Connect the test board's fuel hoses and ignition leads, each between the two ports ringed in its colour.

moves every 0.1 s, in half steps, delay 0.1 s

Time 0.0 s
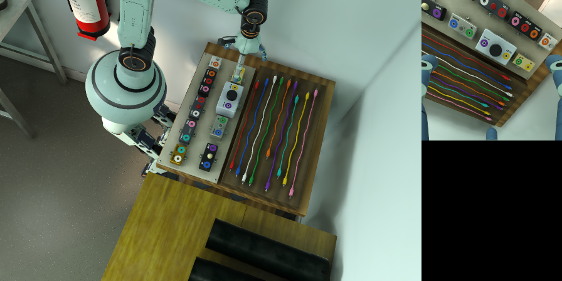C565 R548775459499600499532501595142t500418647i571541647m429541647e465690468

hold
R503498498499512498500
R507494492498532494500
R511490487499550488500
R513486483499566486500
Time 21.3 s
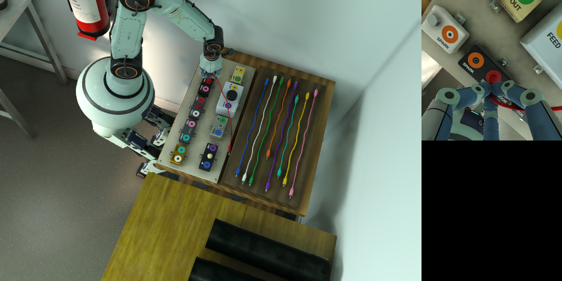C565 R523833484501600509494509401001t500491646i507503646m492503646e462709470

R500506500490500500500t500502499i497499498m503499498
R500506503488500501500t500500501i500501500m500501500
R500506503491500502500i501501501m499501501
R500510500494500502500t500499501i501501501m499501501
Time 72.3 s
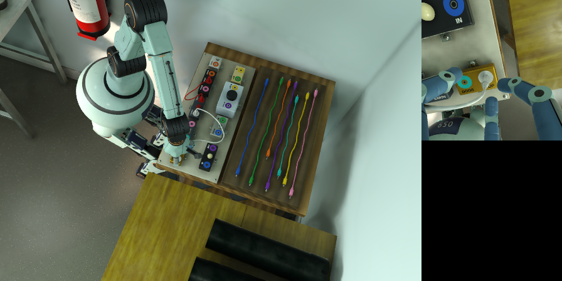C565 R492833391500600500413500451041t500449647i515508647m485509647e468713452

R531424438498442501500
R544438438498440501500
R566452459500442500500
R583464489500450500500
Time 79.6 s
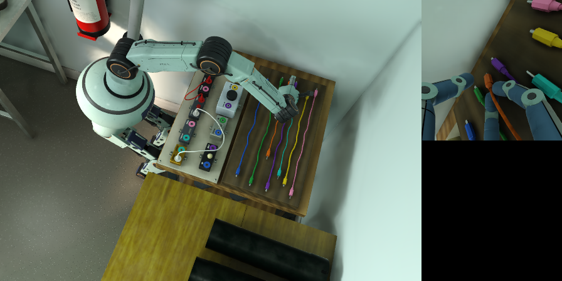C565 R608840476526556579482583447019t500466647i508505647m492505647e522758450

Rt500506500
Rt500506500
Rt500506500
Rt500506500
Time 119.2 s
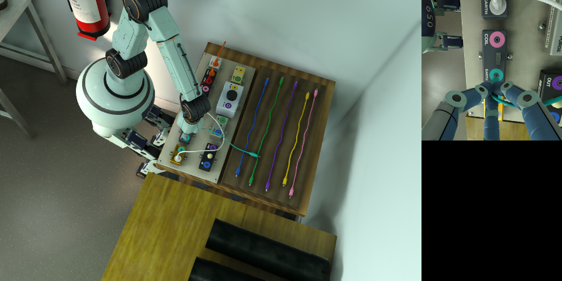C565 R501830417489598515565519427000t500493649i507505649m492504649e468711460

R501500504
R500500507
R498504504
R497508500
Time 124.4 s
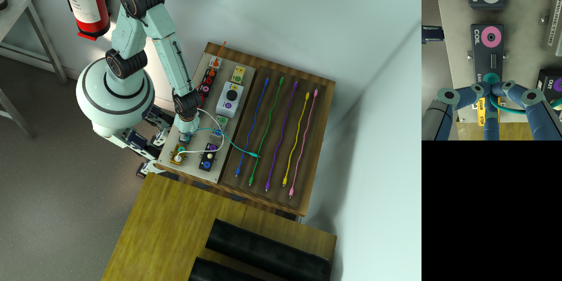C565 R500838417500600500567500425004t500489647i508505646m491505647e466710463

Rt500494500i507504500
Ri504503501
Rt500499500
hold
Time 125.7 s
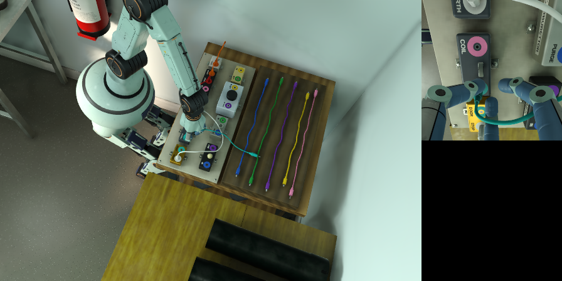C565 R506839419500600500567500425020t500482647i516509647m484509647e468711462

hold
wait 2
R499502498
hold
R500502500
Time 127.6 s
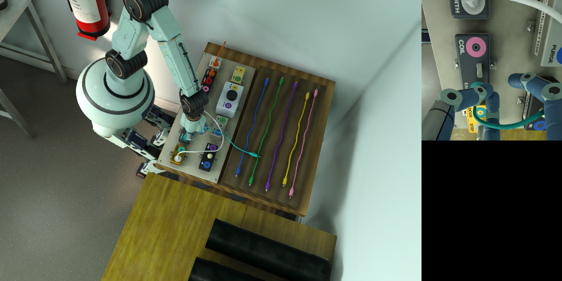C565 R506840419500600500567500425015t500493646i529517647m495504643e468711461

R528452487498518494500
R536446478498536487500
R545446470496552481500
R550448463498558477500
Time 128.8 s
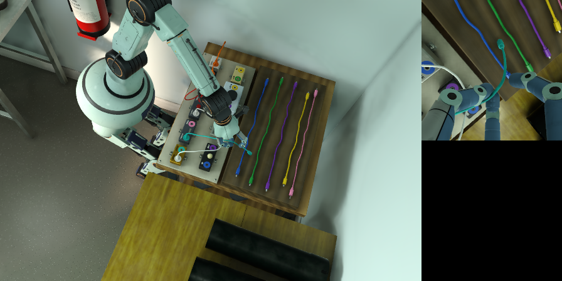C565 R544818399531594487509483402014t500493646i529517647m496504643e472713459

R554500475495500489500
R554500475494500485500
R554502475491500482500
R547504480489500475500
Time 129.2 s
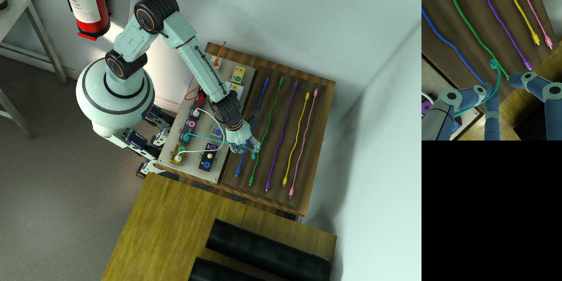C565 R556818393539591483507479402014t500493646i529517647m496503643e477716454

R538506484488500474500
R526506488490500480500
R517504493494500485500
R509502496496500491500
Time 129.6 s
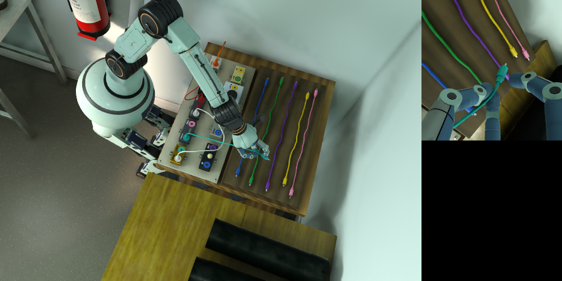C565 R565819390553582477503471404014t500493646i529517647m497503642e480717452

R503500498
hold
hold
hold
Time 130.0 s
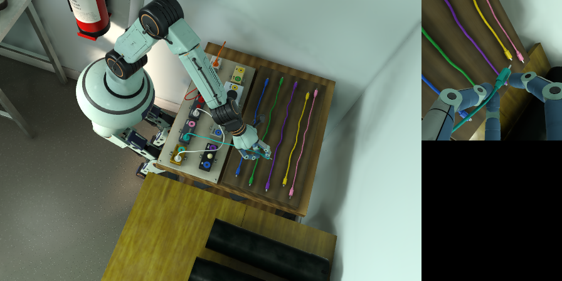C565 R566819389556579476502469405014t500493646i529517647m497503642e480717452

R495500504t500497501i495497500m495501504
R488500507
R483500507i495497499
R485500506i495497500
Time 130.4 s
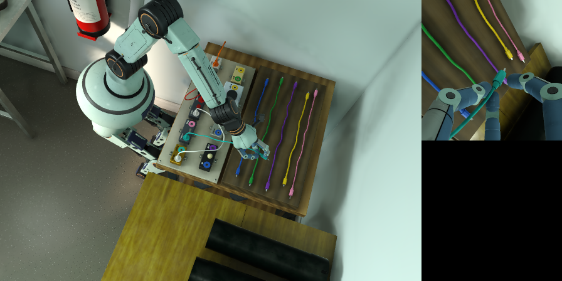C565 R565819390556579476502469405015t500490647i526515647m494504645e479717453

R490500503i495498500
R494500502i496498500
Ri495497500
Ri495497500
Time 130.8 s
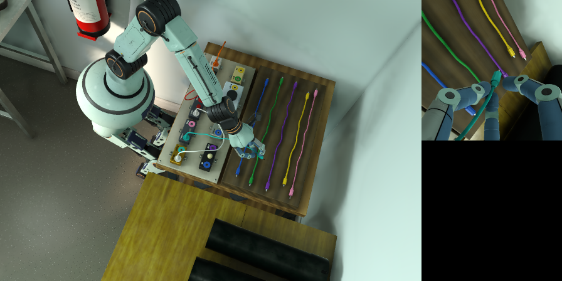C565 R563819390556579476502469405012t500490647i521512647m492504646e478716454

hold
Ri495497500
Ri495497500
Ri495497500
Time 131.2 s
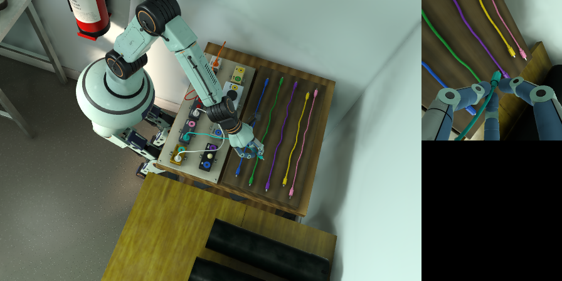C565 R563819391556579476502469405009t500490647i516509647m492504646e478716454

Ri495497500
Rt500503499i497498498m502499499
Rt500506497i494496496m506496497
Rt500510495i490494493m510494494
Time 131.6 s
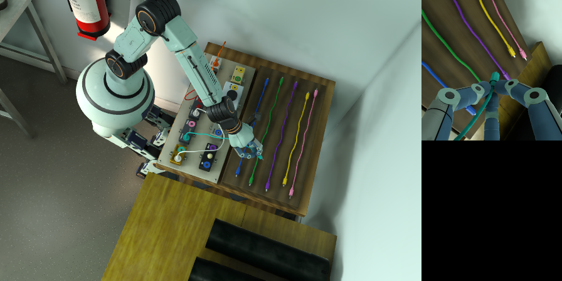C565 R563819391556579476502469405005t500490647i511506647m493504646e478716454

Ri490494494m510494494
Rm508495495
Rt500505498i495496497m503497498
hold
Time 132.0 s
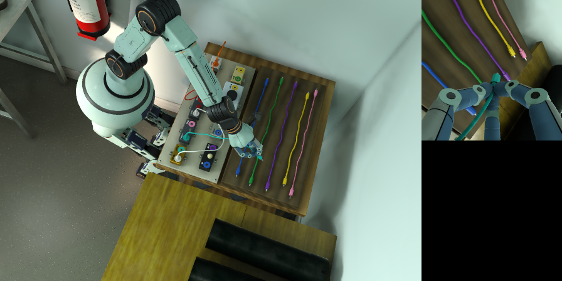C565 R563819391556579476502469405000t500492646i509507646m496503645e478716454

hold
R482494503511510502500
R462484508524520505500
R442476513533530508500
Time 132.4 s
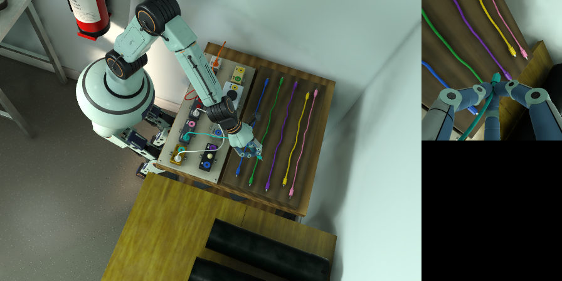C565 R561819391555580477499473404000t500492646i510507646m496503645e477716454

R432476515541536512500
R426478514543542515500
R425482513540544518500
R425488516539544519500
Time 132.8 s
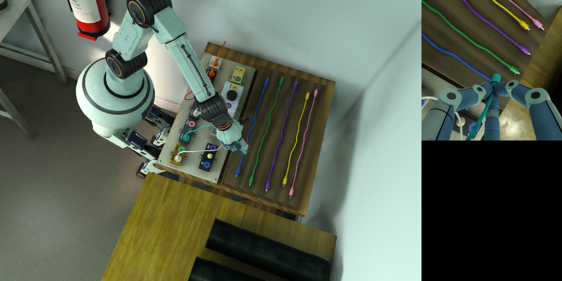C565 R547814394543589487474499403000t500492646i510507646m496503645e471712458

R423490517537544520500
R425494516534544522500
R422498515533546525500
R417502516532548526500
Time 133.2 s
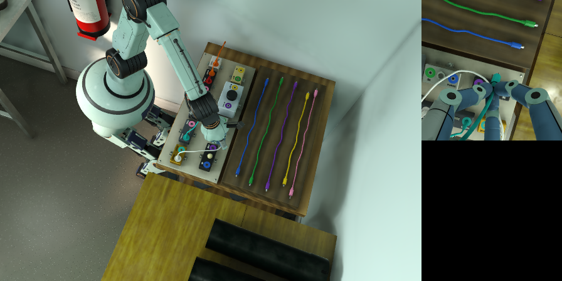C565 R530812398528596500443517419000t500492646i510507646m496503645e467711460

R416508517529546526500
R407524519523542525500
R403540519519534523500
R417552519511520515500
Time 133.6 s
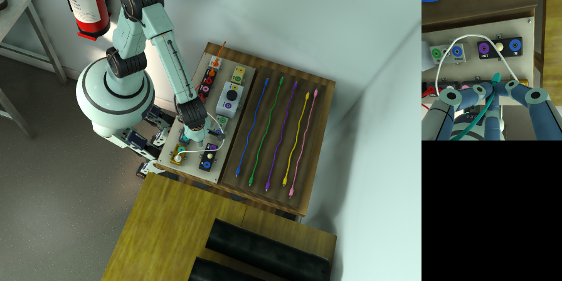C565 R510814402512598514417517448000t500492646i510507646m496503645e466711460

R438560513
R462556508501502502500
R482548503501500502500
R494538502
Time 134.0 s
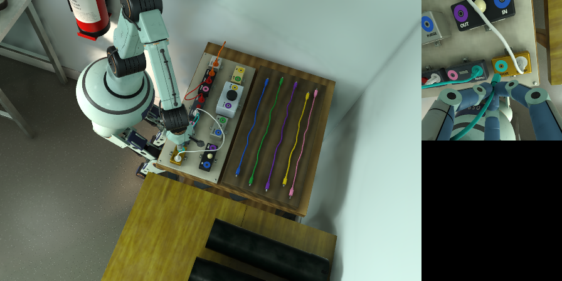C565 R496825405508598518411515457000t500492646i510507646m496503645e466711458

R498528501
R500516500
R500508500
hold
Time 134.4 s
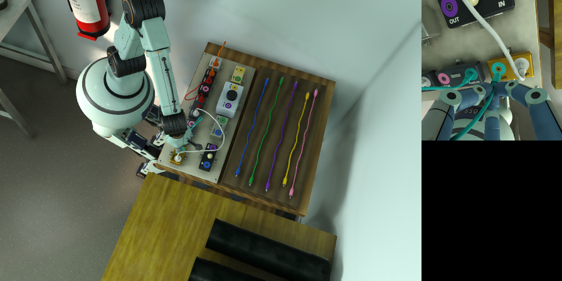C565 R495832405507598518411514456000t500492646i510507646m496503645e468712454

hold
hold
R505504496
R509508496
R504508499
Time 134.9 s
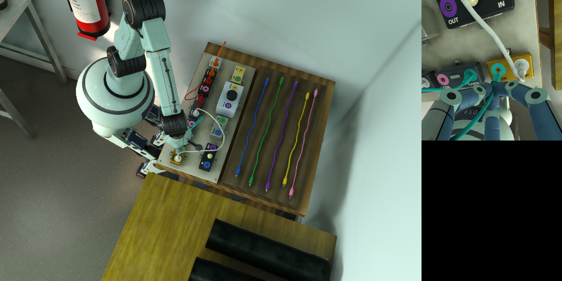C565 R495833405507598518411514456000t500492646i510507646m496503645e468712454

R500510503
R496510505
R495510504
R498510501
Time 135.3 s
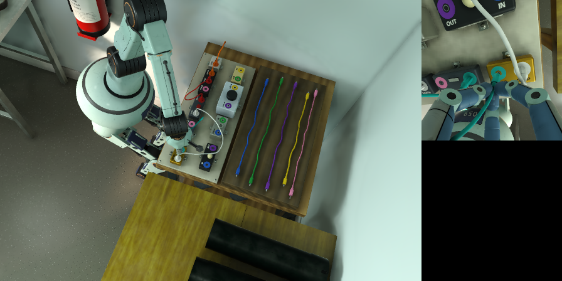C565 R496835405507598518411514456000t500492646i510507646m496503645e469713453

R500510500
R500510500
R500510500i494495497m504497498
Rt500506497i493494496m505496497
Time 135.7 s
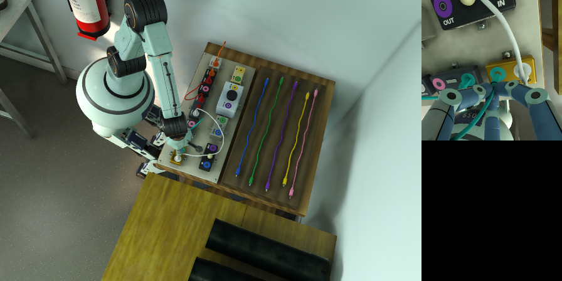C565 R495836405507598518411514456000t500492646i510507646m496503645e469713452

Rt500507496i492494495m506496496
R500504500t500508496i491493495m507495496
Rt500505498i494495497m504497498
Rm503497498
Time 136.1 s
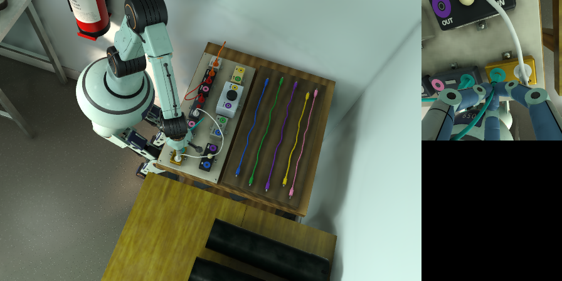C565 R495837405507598518411514456000t500493646i509507646m497503644e469714451

R500504500498500501500
R500504500492500503500t500503498i496496498m501499499
R502504499486500505500t500500499i498497500m497501501
R504504499485500506500t500498500i499498501m495502502
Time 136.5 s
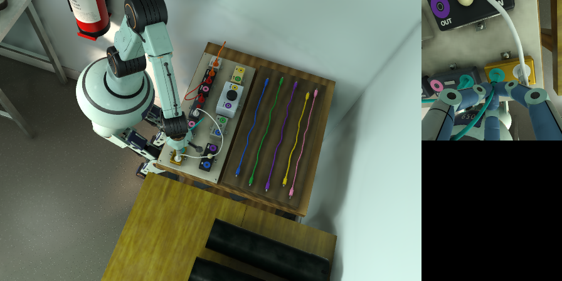C565 R495837405506599515411512456000t500492646i510507646m497503645e469713452

R504502499483500507500
R502502499485500506500i498497500
R500502500486500505500
R500500500i498497499
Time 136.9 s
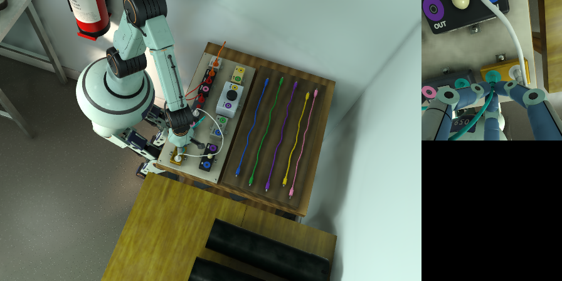C565 R496837404502600504411503455004t500490646i509507647m492504646e468712456

R502502499497500502500t500501500
R502506499i498497498
R500510500i498496498
R500512500t500502500
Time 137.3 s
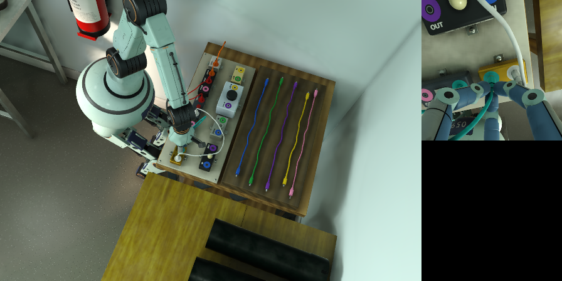C565 R496837404500600500411500455004t500489647i508506647m492504646e468712457

R498514501
R498516501
R498518501t500503499
R497520502t500504499i500496500
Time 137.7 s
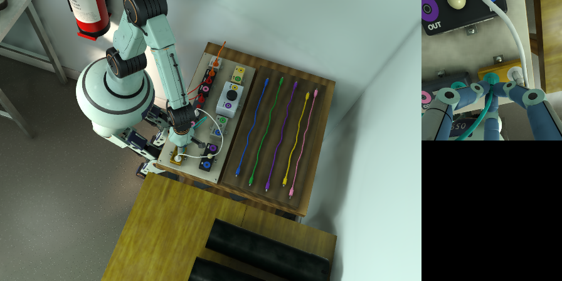C565 R496839404500600500411500455004t500489647i507506646m492504647e469712456

R497524502
R500520503i501495501
R500524503t500504499m501500500
Rt500504498i502494501m501500500
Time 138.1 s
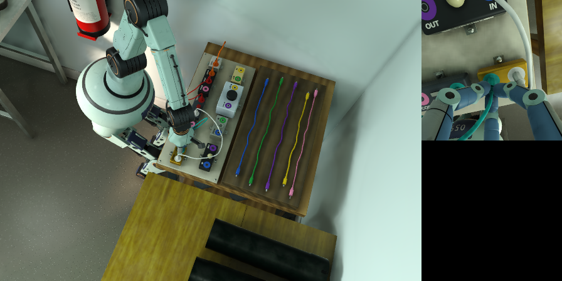C565 R496840404500600499411500455004t500490647i507507645m491505647e469712456

R498520501
R500506500i502493502
R502496499i503493502
R500496497
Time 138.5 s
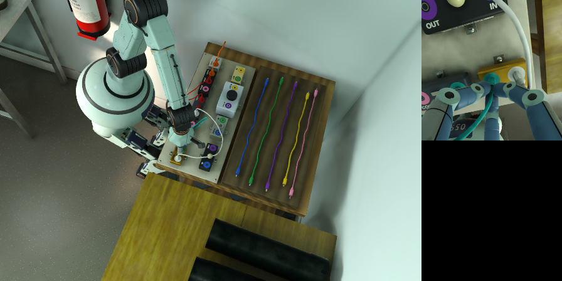C565 R496840404500600500411500455005t500489647i507506647m491505647e469712456

Ri501493499
hold
Rt500505498m502499499
hold
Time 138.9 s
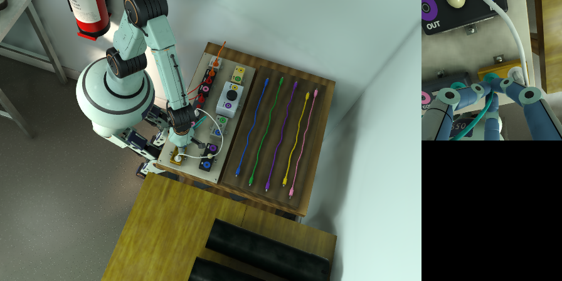C565 R496839404500600500411500455005t500490647i511500648m491505647e469712456

Rt500483500i508505500m492505500
Ri510507500m489506500
Rt500484498i510507500m489506500
Rt500477500i502504500m497501500
Rt500474500i497502500m502499500
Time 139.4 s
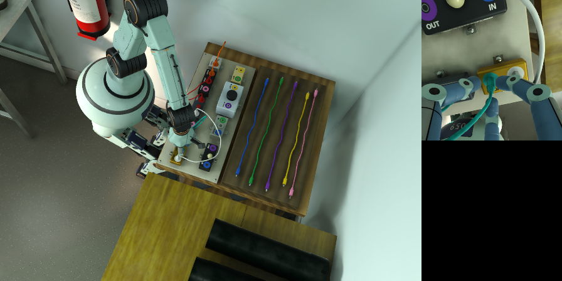C565 R496839404500600500411500455028t500474646i519505647m482510647e469712456

Rt500481500i496502500m504498500
hold
hold
hold
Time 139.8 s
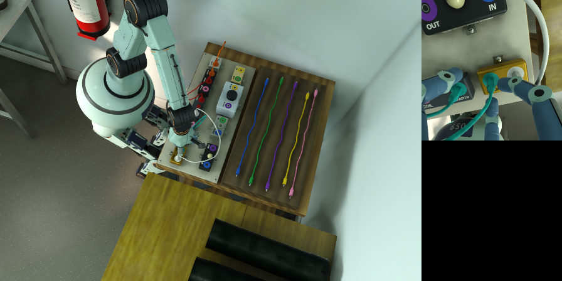C565 R496839404500600500411500455042t500449646i516508647m485509647e469712456

hold
hold
hold
R495474484500496500500
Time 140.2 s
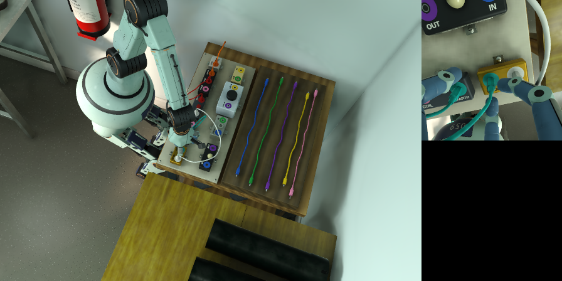C565 R496839404500600500411500455041t500449646i516508647m485509647e469712456

R493446463500488500500
R502422449500468500500
R519410439500446500500
R542416429500432500500
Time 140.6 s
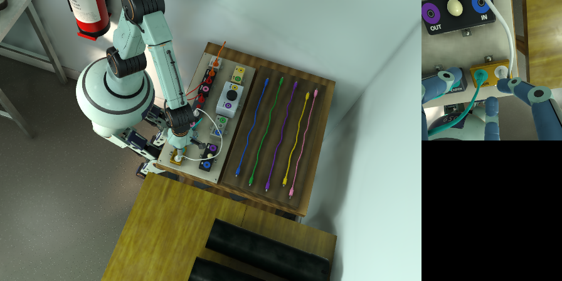C565 R495829397500600500417500445041t500449646i515508647m485509647e466711458

R561432431500430500500
R584452469500440500500
R601470516500456500500
R605486555500476500500
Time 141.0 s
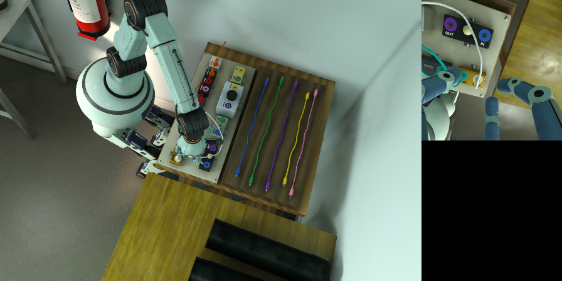C565 R508814385500600501452500412041t500449646i515508647m485509647e470713453

R600496576
R593500580499498498500
R593500583499498498500
R595502586502498499500
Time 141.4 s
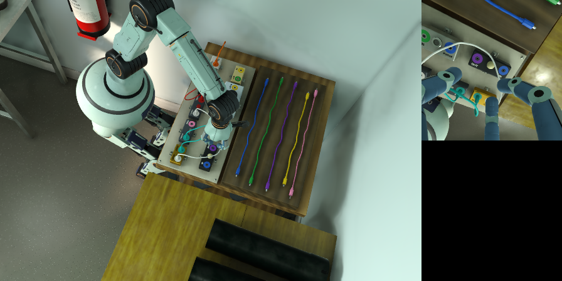C565 R530812399499600500462499407041t500449646i515508647m485509647e474714456

R593502583
R593500583502498499500
R593500583
R594502585
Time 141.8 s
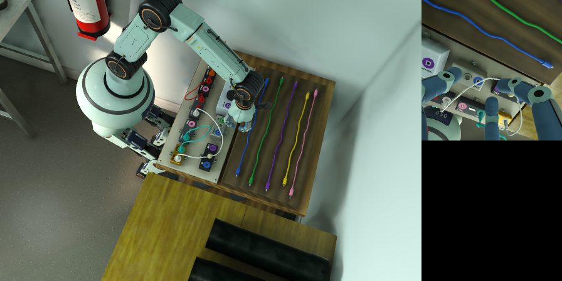C565 R550812417499600499464499407041t500449646i515508647m485509647e480716458

R594502585502498499500
R594502585
R590504583503498498500
R591512580
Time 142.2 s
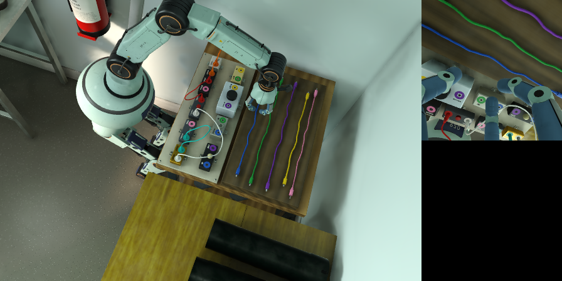C565 R570812436499600499465499406041t500449646i515508647m485509647e492722460

R591522580502498499500
R590536578
R584546575500498497500
R573548566500496497500
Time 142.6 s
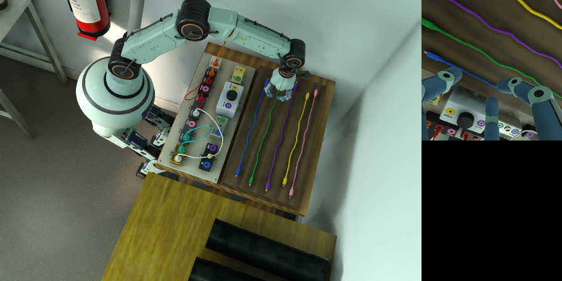C565 R590816453499600500466499406041t500449646i515508647m485509647e507733464

R558544552
R542534536
R528522524
R514510512
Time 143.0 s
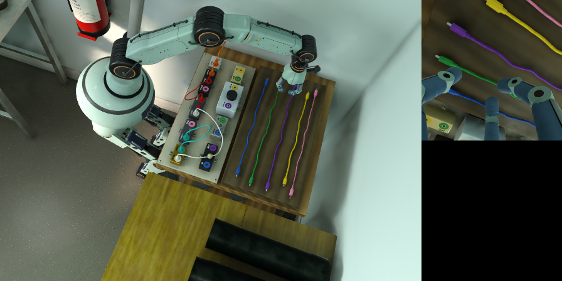C565 R603826465499600500468500405041t500449646i515508647m485509647e518745469

hold
hold
B501500500
B507500500
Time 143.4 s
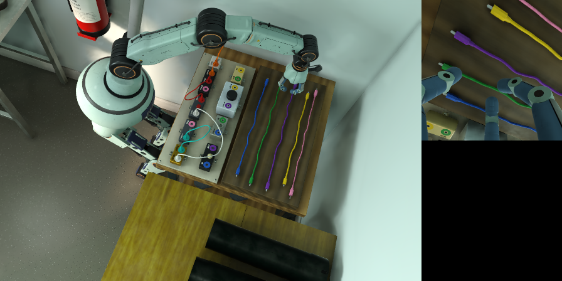C565 R605827467500600500468500405041t500449646i515508647m485509647e519747470

B514500500
B516500500
B509500500
R498498501
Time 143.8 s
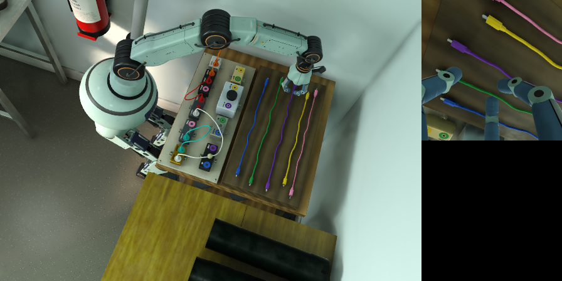C565 R609827465500600500468500405041t500449646i515508647m485509647e524746468

hold
hold
hold
hold
